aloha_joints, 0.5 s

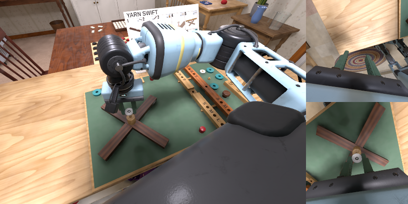R joints 116 30 -84 111 -92 95 104, 452 -93 907, 1 0 -100, 39 92 0, 28. L joints 137 71 -86 118 105 -105 10, 415 354 1025, 0 0 -100, -63 -77 0, 50. Torso joints 373. Base. Head -30 51. Camera 192 -38 1268, 54 -32 -78, -51 -86 0
[2.391, 1.240, -1.508, 2.056, 1.829, -1.833, 0.168, 0.46, 2.028, 0.517, -1.469, 1.936, -1.598, 1.655, 1.816, 0.26, 0.373, 0.000, 0.000, 0.000, -0.530, 0.896]

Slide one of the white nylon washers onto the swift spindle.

[2.391, 1.240, -1.508, 2.056, 1.829, -1.833, 0.168, 0.46, 2.006, 0.518, -1.483, 1.937, -1.625, 1.638, 1.815, 0.21, 0.373, 0.000, 0.000, 0.000, -0.529, 0.896]
